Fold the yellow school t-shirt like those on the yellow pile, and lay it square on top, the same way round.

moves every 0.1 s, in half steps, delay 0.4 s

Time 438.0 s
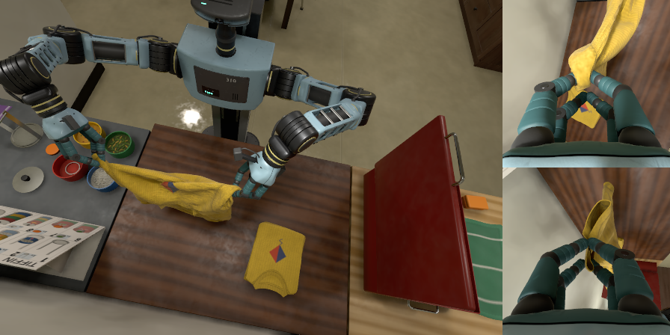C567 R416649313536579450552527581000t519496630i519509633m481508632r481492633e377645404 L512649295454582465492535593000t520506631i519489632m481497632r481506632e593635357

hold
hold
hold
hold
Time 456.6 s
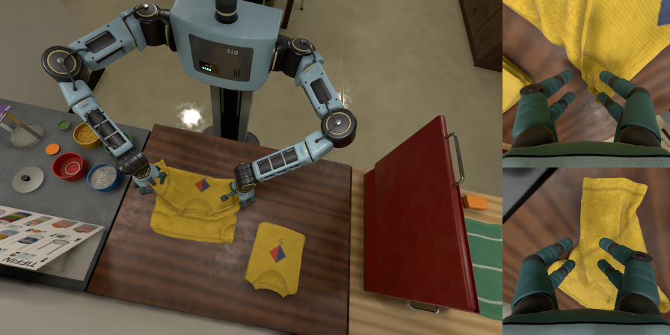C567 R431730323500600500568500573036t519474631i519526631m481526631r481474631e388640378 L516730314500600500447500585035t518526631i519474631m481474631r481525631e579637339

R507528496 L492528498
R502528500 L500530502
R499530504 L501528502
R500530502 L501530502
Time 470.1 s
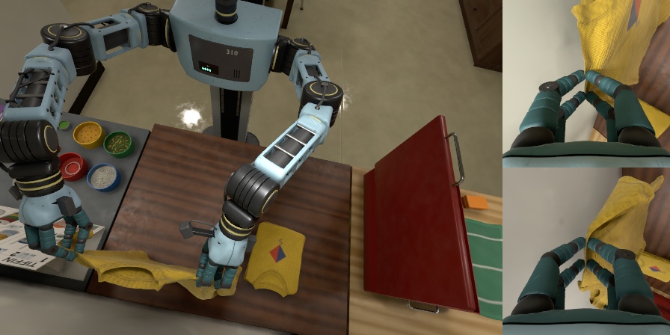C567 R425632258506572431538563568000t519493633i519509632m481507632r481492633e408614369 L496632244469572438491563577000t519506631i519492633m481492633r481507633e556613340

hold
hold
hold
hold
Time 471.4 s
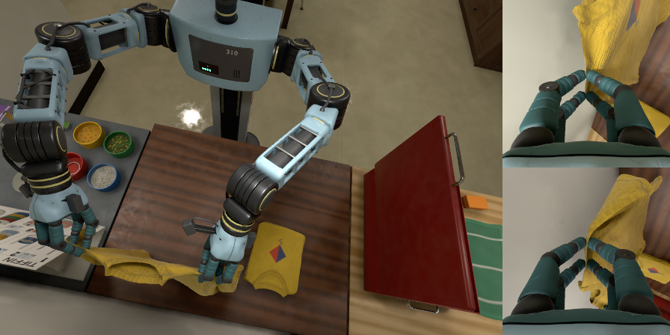C567 R426637261506572430538563568000t519493633i519509632m481507632r481492633e402615371 L496638247469572438490563577000t519506631i519492633m481492633r481507633e562614340

R514564575 L514564573
R514564573504498499500 L514564573504502499500
R514564573 L514564573
R514564571 L514564573504502499500e538510515
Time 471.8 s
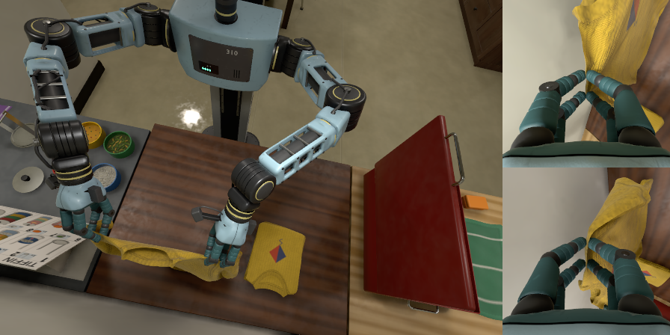C567 R428649269506572431538563568000t519493633i519509632m481507632r481492633e393618377 L498649255468571438491563577000t519506631i519492633m481492633r481507633e573615341

R514564573 L514564573
R514564573504498499500 L516564573504500499500
R514562575508498500500e477516528 L516564573507502497500
R514562575511498498500e482512525 L514564573511502498500
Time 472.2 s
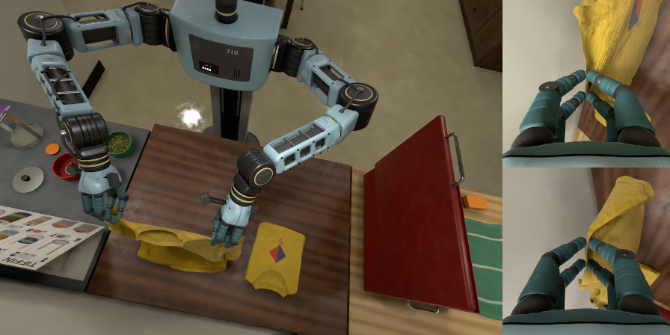C567 R430660281506573432538561569000t519493633i519509632m481507632r481492633e386621384 L500660267468572439491562578000t519506631i519492633m481492633r481507633e581617344

R514564575513498499500 L514564573513504497500
R516564573513496497500 L514562575513504497500
R515562575515496497500 L515562575513504497500
R514562575515496497500 L515562575513504497500
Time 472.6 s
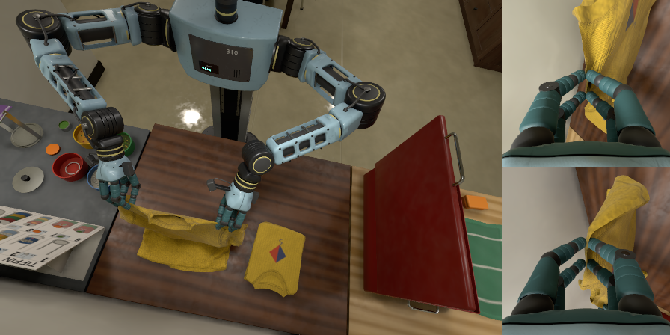C567 R432670292507574433538560570000t519493633i519509632m481507632r481492633e381624389 L503670278468574440492561579000t519506631i519492633m481492633r481507633e588619347

R515562575513496497500 L515564575515504497500
R515562575513496497500 L514562575513504497500e517516508
R515562575513496497500 L515562575513504497500e515516507
R514562575513496499500 L515562575513504497500e515516507
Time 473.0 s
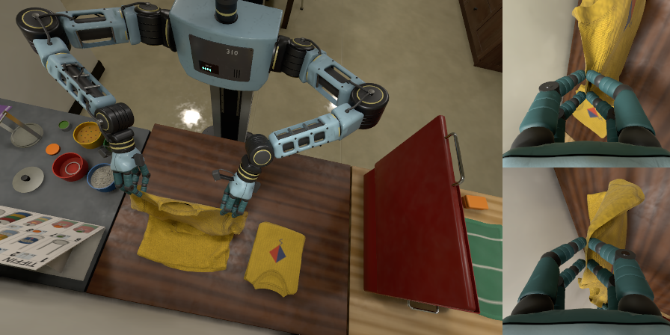C567 R435680304509578438537555575000t519493632i519509632m481507632r481492633e378627394 L505681290468578446494555583000t519506631i519492633m481492633r481507633e592623348

R514562575513496499500 L515562575515504497500
R514562575513496499500 L514564575515502499500
R515562575515496497500 L514564575513502497500
R516562573515496497500 L514564573513502497500
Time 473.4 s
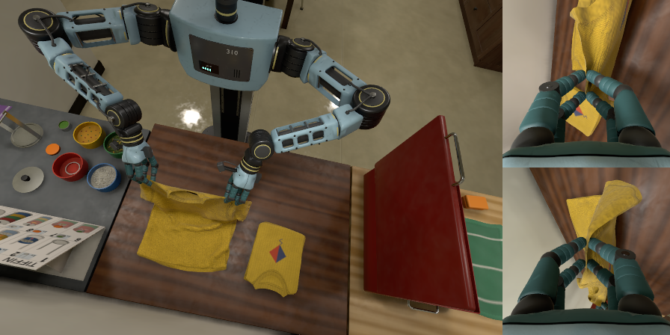C567 R437691316512582444537549579000t519493632i519509632m481507632r481492633e376630398 L507691302468582452497549587000t519506631i519492633m481492633r481507633e595626350

R514562573516496500500 L514562573513504495500
R514562571518496502500e503512495 L514560571516504491500
R513560569519496504500 L513560569517504490500
R513560567519496504500 L513560569517504488500
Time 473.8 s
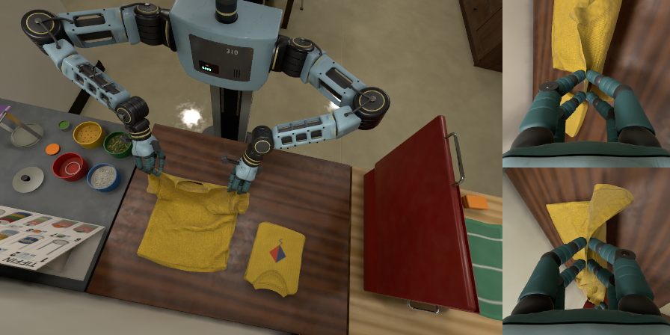C567 R439701328514586450535543583000t519493632i519509632m481507632r481492633e374634401 L509701314468586459499543590000t519506631i519492633m481492633r481507633e598629351

R513560567519496504500 L513560567517504488500e481512483
R513560567519496504500 L513560567517504488500e481514483
R513560569521496505500 L511560568517504488500e481526483
R513560569521496505500 L511562568517504488500
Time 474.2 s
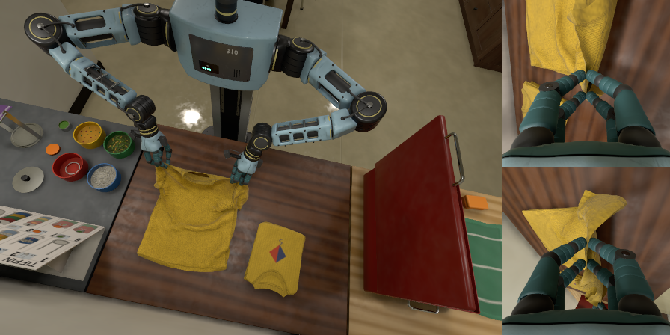C567 R442711339514590458533535587000t519493632i519509632m481507632r481492633e374636402 L512712325471590466502535593000t519506631i519492633m481492633r481507633e598633351

R513560567521496505500 L511560568517504488500e490548491
R515558567519496506500t499529481e510538482 L513558567517504488500e486540491
R515550561517496506500e509538486 L512550562515506489500
R514540557515494507500 L509542558510506490500
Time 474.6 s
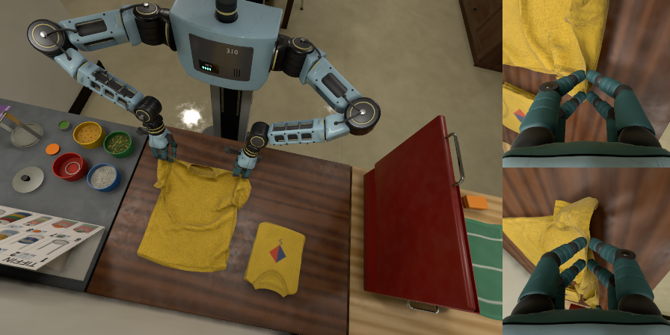C567 R444721350513594469531526591000t519493632i519509632m481507632r481492633e375639399 L514722336477594475506527596000t519507631i519492633m481492633r481507633e595636349

R513534552513494507500 L508534553510508490500
R511532550513492507500 L507532551509508490500
R511530550513492505500 L509530549509508490500
R511530550513492505500 L509530551509508490500
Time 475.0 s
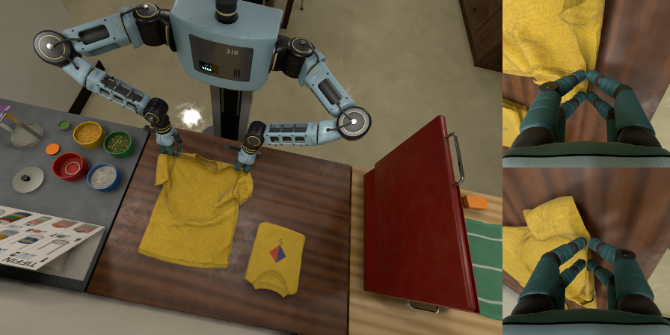C567 R446731360510597479528517594000t519494632i519509632m481507632r481492633e376644397 L516731346483597485510517598000t519507631i519492633m481493633r481507633e593643347

R513530550513492505500 L509530551510506490500
R512528548511494507500 L507528549509506490500
R508520535e510522492 L504520536
R506510520503498503500 L503510521503504497500
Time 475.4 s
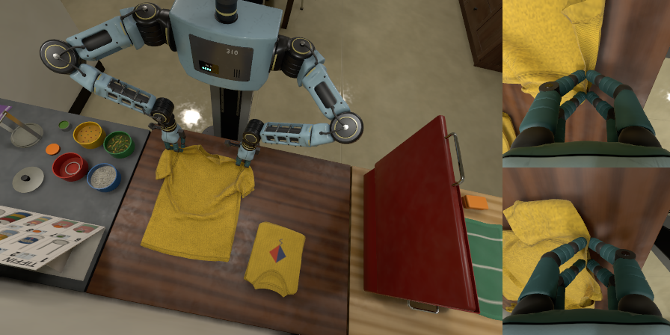C567 R448736369507599487524511596000t520494632i519509632m481507632r481492633e378648394 L517737355488599490515512598000t519507631i519492633m481493633r481507633e589646345

L502504509502502499500
R501500504 L501500502
hold
hold
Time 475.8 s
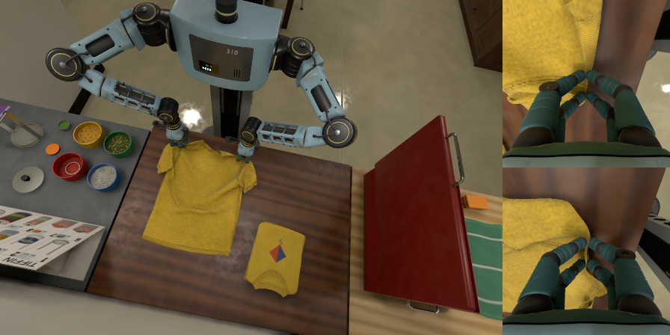C567 R449741376505600493520506598000t520494632i519509632m481507632r481492633e380652391 L519742362493600495518506598000t519507631i519492633m481493633r481507633e586650344

hold
hold
hold
R500500500 L500500500
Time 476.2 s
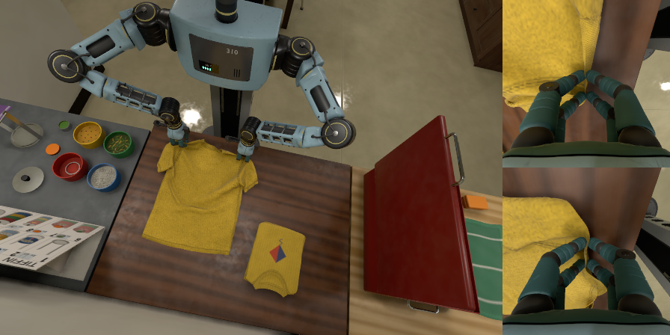C567 R450742377504600494520505598000t520494632i519509632m481507632r481492633e380653391 L519742363494600496519505598000t519507631i519492633m481493633r481507633e585650343

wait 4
R501504504501500502500 L501504504499500498500
R500508508501498506500 L500508508497500495500
R500512510502498509500 L499510512498500491500
R500514510502498509500 L501510515498498491500
R500510508 L500508510
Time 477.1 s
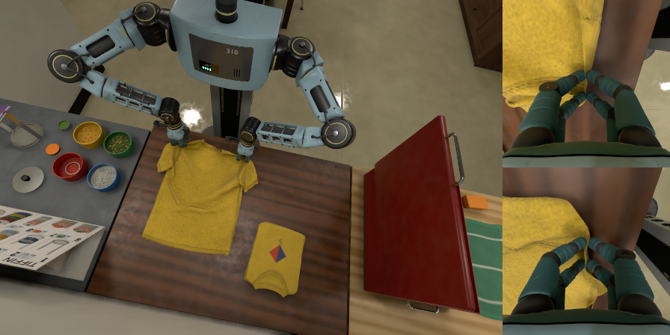C567 R450742377504600494520505598000t520494632i519509632m481507632r481492633e380652391 L519742363494600496519505598000t519507631i519492633m481493633r481507633e585650343

L501504506
hold
hold
hold
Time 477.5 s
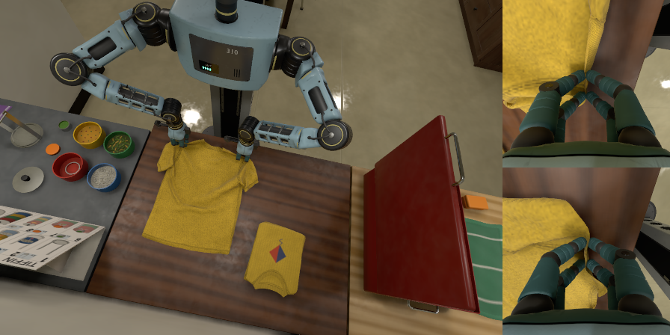C567 R450743378501600495519505598000t520494632i519509632m481507632r481492633e382654389 L519743364497600495519505598000t519507631i519492633m481493633r481507633e582652342

Rt499525484i500463474m500465474r500535474 Lt499477486i500537473m500537473r500463473
Rt499508493i500482489m500484489r500516489 Lt499493494i500517488m500517488r500482488
Rt499488498i500507497m500509497r500492497 Lt499512499i500492497m500491497r500509497
Rt499481499i500517499m500519499r500483499 Lt499518500i500482498m500482498r500519498
Rt499480500i500521500m500521500r500480500 Lt500521501i500479499m500479499r500522499
Rt500489501i500514501m500514501r500486501 Lt500511501i500486500m500486500r500515500
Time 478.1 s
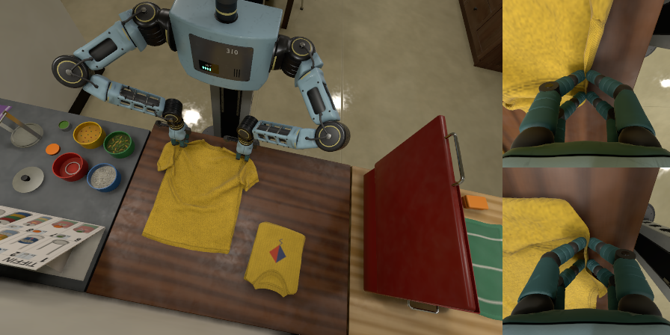C567 R450744378499600495519505598000t520493632i519509632m481507632r481492632e382654389 L519744365498600495519506598000t519507631i519492633m481492633r481507633e581653342

Rt500497500i500506500m500505500r500495500 Lm500495500r500505500
Ri500501500 Lt500499500i500499500
Rt500501500 Lt500499500
hold
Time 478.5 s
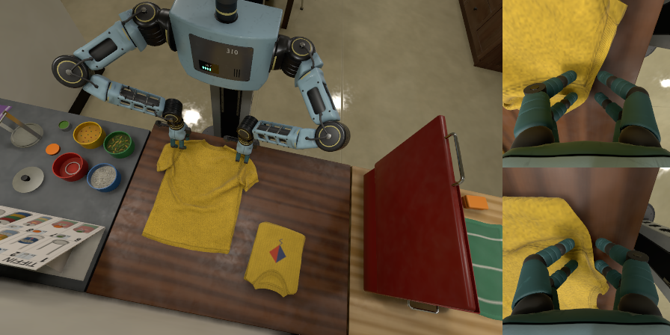C567 R450744378499600495519505598033t518474631i519524631m481524631r481476631e382654389 L519744365499600495519506598033t519525631i519476631m481476631r481524631e581653342

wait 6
R499482504502504500500 L501482504502500499500
R499462506506506501500 L503462505507498497500
R499446506508506500500 L503446505509496498500
R497442503508508500500 L503440503509494498500
R485444493506512499500 L505442497507488497500
R470446481502516499500 L506446485502484499500
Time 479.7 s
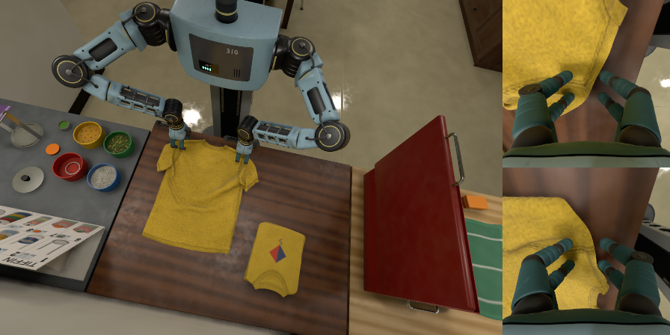C567 R450744378499600495519505598036t519474631i519526631m481526631r481474631e382654389 L519744365499600495519505598036t519526631i519474630m481474631r481526631e581652342

R460448470500520500500 L507450477502480499500
R454450467500522500500 L506450473500478500500
R453450464500522500500 L506450473500478500500
R451450462500522500500 L506450473500478500500
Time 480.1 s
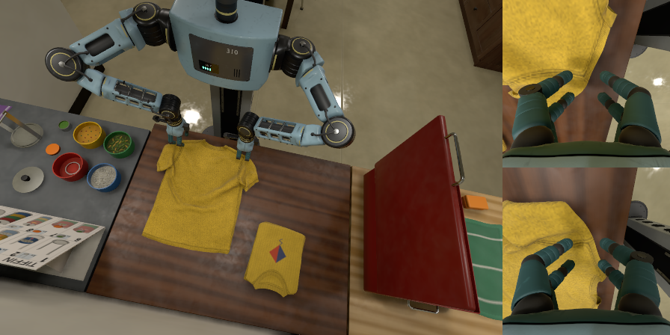C567 R449735379499600500523501597036t519474631i519526631m481526631r481474631e380650391 L519735365500600499516501599036t519526631i519474630m481474631r481526631e584647342

R453450463500522500500 L509450471500478500500
R453450463500522502500 L508450473500478500500
R453450464500522502500 L509450471500476500500
R454452467500522502500 L508454475500478498500
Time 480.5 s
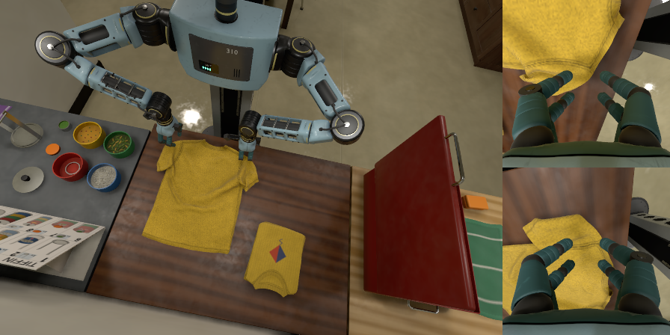C567 R442727373500600500534500594036t519474631i519526631m481526631r481474631e375644398 L520727361500600500504500600036t519526631i519474630m481474631r481526631e589643344

R467466476500516500500 L504466481
L502482490498492500500
hold
R500498500
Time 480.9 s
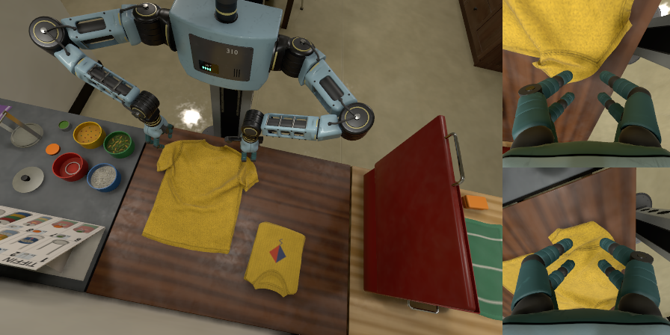C567 R434719367500600500546500589036t519474631i519526631m481526631r481474631e372640406 L521719356500600500492500600036t519526631i519474630m481474631r481526631e593638347

L501500502500500500500
hold
R503504505500492500500 L499500487500494500500
R507514512500480500500 L493502459495482503500e495492497
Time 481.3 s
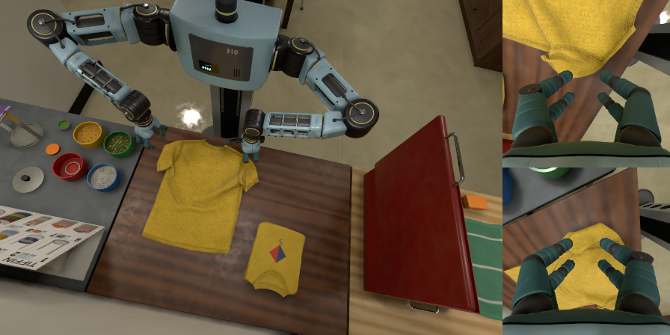C567 R430714364500600500552500586036t519474631i519526631m481526631r481474631e371639409 L522714353500600500485500599036t519526631i519474630m481474631r481526631e594637348

R512522519500466500500 L489502434493470504500
R515528524500460500500 L486504417490462506500
R515528526500456500500e505504489 L485502412490460506500
R516530526500456500500 L486504411490460506500
R516530526500454500500 L484502410490460506500
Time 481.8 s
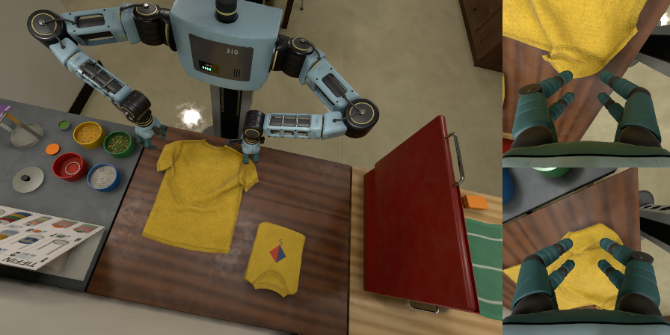C567 R430715364500600500549500587036t519474631i519526631m481526631r481474631e371639409 L521715352500600499482501598036t519526631i519474630m481474631r481526631e594636348

R515530526500456500500 L484504410488460507500
R515530526500456500500 L483504412488460507500
R515528526498456500500 L483504412488460506500
R517528524498456500500 L483502412488460506500
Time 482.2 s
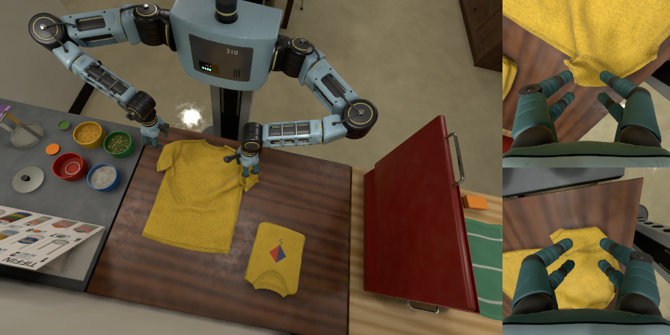C567 R432720368500600500527500596036t519474631i519526631m481526631r481474631e372640407 L519715338498600495461504592036t519526631i519474630m481474631r481526631e592636347

R515530526500456500500 L483502412490460506500
R515530524500456500500 L485504412490460508500
R515530526500456500500 L484504410488460507500e465504482
R513530522500462500500 L484508410488460507500
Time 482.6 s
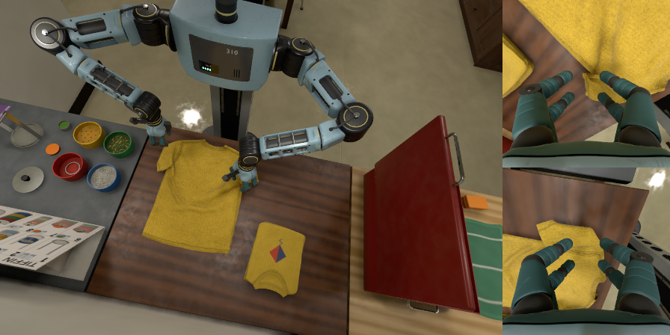C567 R435725372500600500503500600036t519474631i519526631m481526631r481474631e372642406 L516716323496599489442507581036t519526631i519474630m481474631r481526631e589637344

R509532514e504522493 L482512408488462509500
R504536507500488500500 L480518407489462512500
R501538502 L479520405489464512500
R501538502 L479522405489462514500
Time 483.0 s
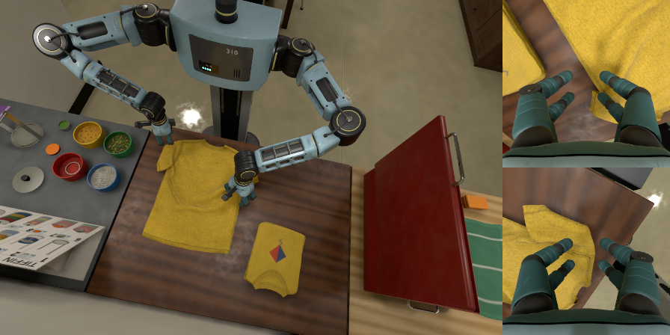C567 R437730375500600500478500598036t519474631i519526631m481526631r481474631e373644404 L513717308496598483425508565036t519526631i519474630m481474631r481526631e584639342

R500538502 L478522407487462513500
R501538502 L478522407487462513500
R501538502 L478522407487464513500
R501530502 L483518422490470510500
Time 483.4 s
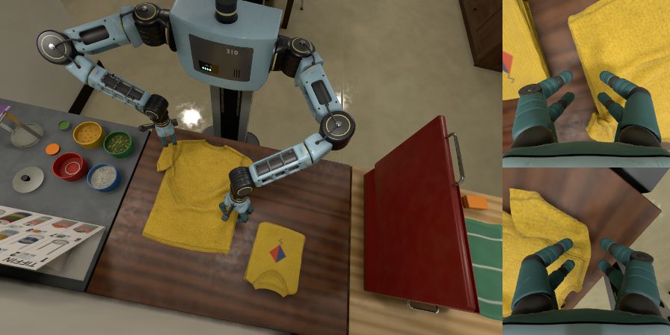C567 R438735377500600500467500595036t519474631i519526631m481526631r481474631e374648402 L510719293495597477412507547036t519526631i519474630m481474631r481526631e577641339

L489512450492480506500
hold
R500502502
L502498500498500501500
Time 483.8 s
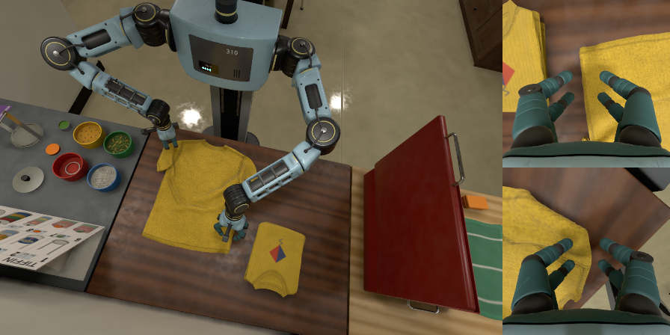C567 R438742377499600500468500595036t519474631i519526631m481526631r481474631e375650400 L506723277494595470404502527036t519526631i519474630m481474631r481526631e568645337

hold
L501500502
Rt500505500i500496500m500496500r500505500
R501502502
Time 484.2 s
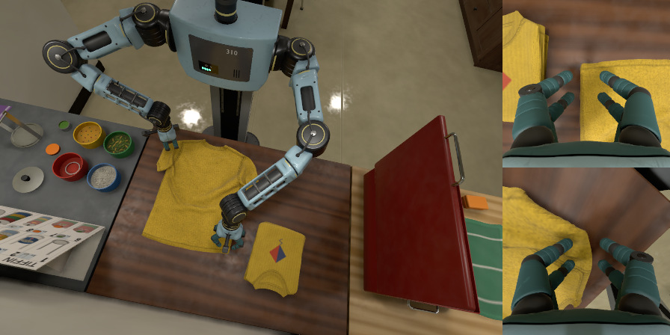C567 R438744377500600500467500595036t519474631i519526631m481526631r481474631e376651400 L505725270494594467402501519036t519526631i519474630m481474631r481526631e563648336

R501504502t500505500i500496500m500496500
Rt500505500i500496500m500496500r500505500 L501498502
Rt500505500i500496500m500496500r500505500
Rt500505500i500496500m500496500
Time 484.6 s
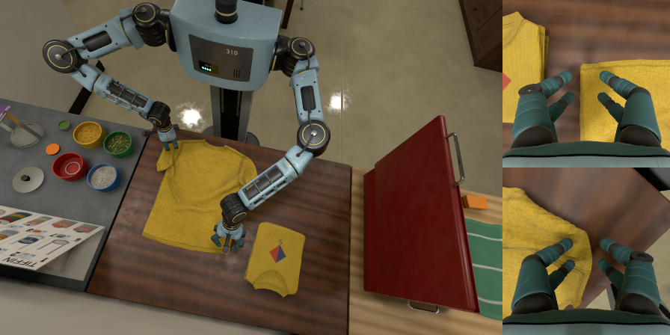C567 R438744377500600500468500595034t519475631i519526631m481526631r481475631e376651400 L505725270494594467402500519036t519526631i519474630m481474631r481526631e563648336

Rt500505500i500496500m500496500r500505500
Rt500505500i500496500m500496500r500504500
Rt500505500i500496500m500496500r500504500
Rt500505500i500496500m500496500r500505500
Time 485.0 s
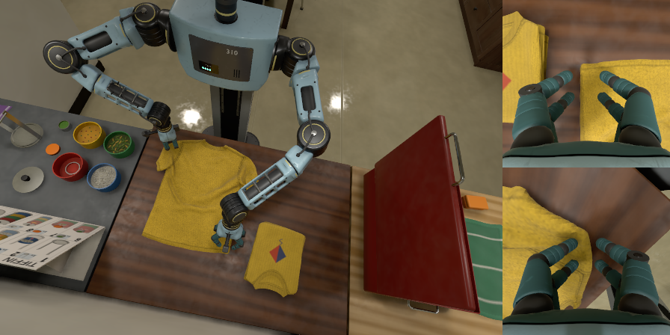C567 R438745377500600500468500595023t519482631i519521631m481520631r481481631e376652399 L505725270494594467402500519036t519526631i519474630m481474631r481526631e563648336

Rt500505500i500496500m500496500
Rt500505500i500496500m500496500r500504500
Rt500505500i500496500m500496500r500505500
Rt500505500i500496500m500496500
